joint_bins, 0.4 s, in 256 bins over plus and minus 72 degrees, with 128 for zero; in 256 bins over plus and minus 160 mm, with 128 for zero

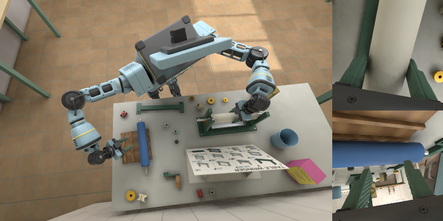R joints 63 110 -63 100 -28 83 -117, 279 -485 975, -5 77 -64, -100 -7 0, 49. L joints 121 30 -88 83 -70 89 -65, 535 111 1022, -15 -24 -96, -87 50 1, 54. Torso joints 421. Base. Camera 578 -397 1962, -31 21 -93, 59 81 -2

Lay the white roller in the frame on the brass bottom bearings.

128 128 128 128 128 128 128 113 127 129 125 128 128 125 126 103 128 128 128 128
